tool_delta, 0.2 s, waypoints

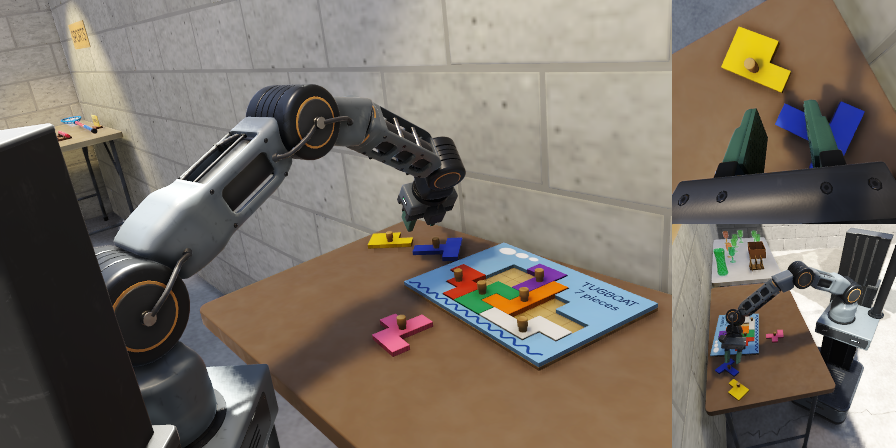R 102 423 1110, -20 74 64, 96 0 29, 38. Base. Camera 502, -6 34 94, 99 16 0

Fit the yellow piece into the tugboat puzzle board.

R535479537507501492500 B500500500
